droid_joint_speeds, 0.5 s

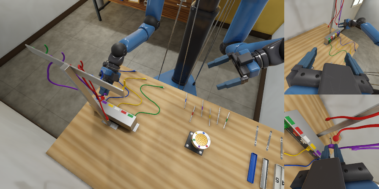R joints -2 12 92 4 -49 -75, 688 -179 223, 82 9 -57, 57 -28 77, 18. L joints 36 2 136 66 -109 -45, 439 237 394, 55 -66 -50, -77 -64 0, 94. Torso joints 753. Base. Camera 858 198 831, -39 -30 -87, -57 82 -3

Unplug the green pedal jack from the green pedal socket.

[0.00, -0.07, 0.10, -0.01, -0.03, 0.09, 0.61, 0.00, 0.00, 0.00, 0.00, 0.00, 0.00, 0.00, 0.000, 0.000, 0.000, 0.000]
